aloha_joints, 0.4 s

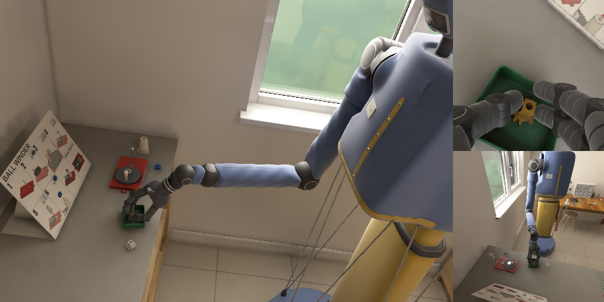R joints 9 4 -14 94 -2 -57 72, 877 -109 39, 70 11 -71, 46 -83 32, 11, tips 0 -17 177, 15 14 178, -15 18 179. Torso joints 885. Base. Camera 724 1002 1237, -11 -78 -61, -99 3 14
[0.153, 0.074, -0.245, 1.643, -0.044, -0.989, 1.261, 0.07, 0.000, -0.017, 0.177, 0.015, 0.014, 0.178, -0.015, 0.018, 0.179, 0.885, 0.000, 0.000, 0.000]

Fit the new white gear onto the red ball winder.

[0.153, 0.075, -0.245, 1.643, -0.044, -0.989, 1.261, 0.20, 0.000, -0.027, 0.177, 0.015, 0.025, 0.178, -0.015, 0.026, 0.179, 0.885, 0.000, 0.000, 0.000]
